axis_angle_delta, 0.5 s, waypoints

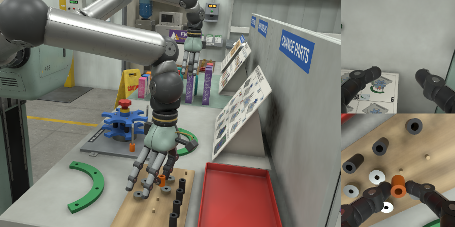R 593 -342 80, 0 0 -100, -45 -89 0, 13, tips 0 -16 145, 23 90 138, 0 15 146, -23 93 137. L 588 325 215, 0 -1 -100, 0 100 -1, 41, tips 0 30 145, 23 -102 129, 0 -28 146, -23 -100 131. Base. Camera 704 -1021 495, -13 93 -34, 98 16 6

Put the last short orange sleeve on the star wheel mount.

right position: -3.6 11.1 4.3; rotation: -0.01 0.01 -1.00 31.8; gripper: 0.0; thumb: 0.0 0.4 -0.1; index: 0.0 -0.3 0.2; middle: 0.0 -0.6 -0.2; ring: 0.0 -0.4 0.3
left position: 0.0 0.1 0.0; rotation: -1.00 0.07 -0.04 0.1; gripper: 4.1; thumb: 0.0 0.0 0.0; index: 0.0 0.1 0.0; middle: 0.0 0.0 0.0; ring: 0.0 -0.3 -0.3
